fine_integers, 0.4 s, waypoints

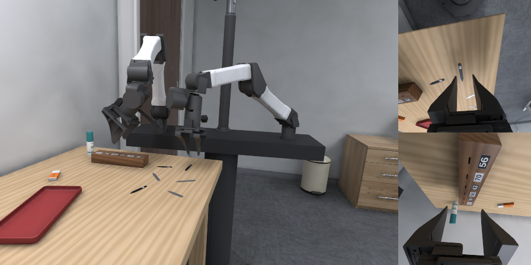R 400 -353 90, -3 -64 -77, 100 -5 0, 75. L 373 -91 54, 20 -1 -98, 15 99 3, 35. Camera 1253 27 315, -97 -11 -21, -12 99 4
40025,-35329,8992,18681,17797,-6739,7500,37267,-9107,5353,2232,29289,151,3489

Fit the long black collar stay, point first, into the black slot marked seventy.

40028,-35330,8993,18681,17805,-6754,7500,37157,-10063,1309,2126,29158,-142,2284
